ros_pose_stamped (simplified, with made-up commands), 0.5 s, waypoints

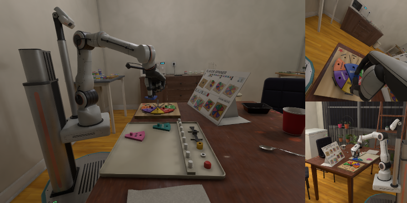R 468 -188 115, 0 -2 -100, 59 81 -1, 1, tips 24 48 155, 26 77 156, 10 64 89, -15 61 79, -31 60 72. Base. Camera 214 -1045 336, 27 93 -26, 96 -29 -4
pose: {position: {x: 0.4680, y: -0.1882, z: 0.1152}, orientation: {x: 0.310, y: 0.951, z: -0.007, w: 0.002}}
gripper: {position: 0.0006}
thumb: {thumb_x: 0.0242, thumb_y: 0.0484, thumb_z: 0.1545}
index: {index_x: 0.0262, index_y: 0.0769, index_z: 0.1563}
middle: {middle_x: 0.0096, middle_y: 0.0636, middle_z: 0.0887}
ring: {ring_x: -0.0146, ring_y: 0.0611, ring_z: 0.0791}
little: {little_x: -0.0313, little_y: 0.0597, little_z: 0.0717}
base: {forward: 0.0000, left: 0.0000, turn_left: 0.000}

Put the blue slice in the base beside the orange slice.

pose: {position: {x: 0.4979, y: -0.0797, z: 0.0896}, orientation: {x: 0.062, y: 0.998, z: 0.003, w: -0.005}}
gripper: {position: 0.0000}
thumb: {thumb_x: 0.0255, thumb_y: 0.0566, thumb_z: 0.1512}
index: {index_x: 0.0278, index_y: 0.0697, index_z: 0.1527}
middle: {middle_x: 0.0096, middle_y: 0.0636, middle_z: 0.0886}
ring: {ring_x: -0.0150, ring_y: 0.0616, ring_z: 0.0787}
little: {little_x: -0.0302, little_y: 0.0588, little_z: 0.0725}
